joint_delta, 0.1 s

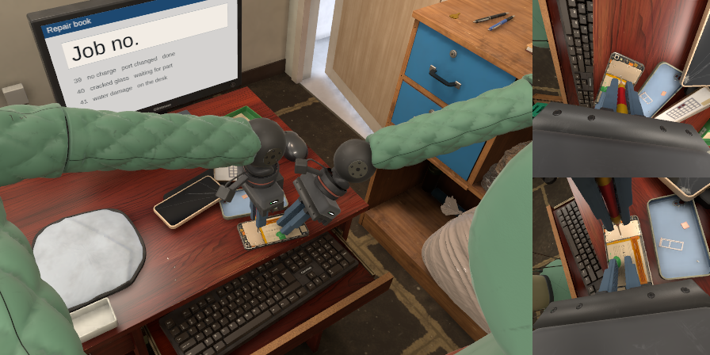R joints 80 64 -113 121 89 -26 -30, 608 -194 21, 15 66 -74, 97 -22 0, 13. L joints 92 13 -113 105 85 -68 -1, 628 -138 58, 0 0 -100, 100 -6 0, 13. Torso joints 661. Base. Camera 95 211 824, 58 -40 -71, -53 -85 4

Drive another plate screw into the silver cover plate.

R501499499500497496505501 L499501507501500493785487 T496 B500500500
